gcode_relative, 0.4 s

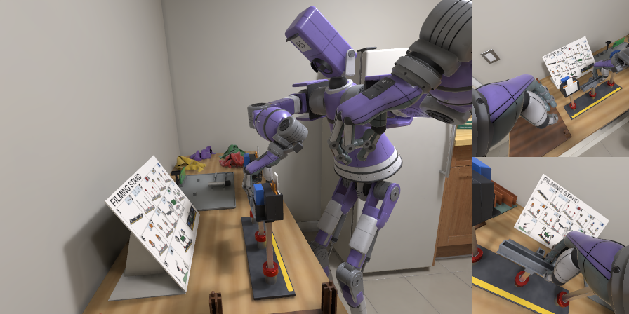R 539 125 966, 6 3 -100, 90 -44 4, 11, tips 14 33 124, 25 58 126, 6 59 125, -10 43 56. L 533 452 1160, -13 -22 -97, -86 51 0, 13, tips 15 -33 124, 24 -60 126, 6 -61 125, -10 -40 66. Base. Camera 914 755 1283, -42 -87 -25, -89 45 -6

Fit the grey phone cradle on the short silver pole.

T1 G91 G1 X1.7 Y-0.8 Z-0.4 A-0.7 B1.2 C-0.5 S0.0
T2 G91 G1 X0.0 Y0.0 Z0.0 A0.0 B0.0 C0.0 S12.4
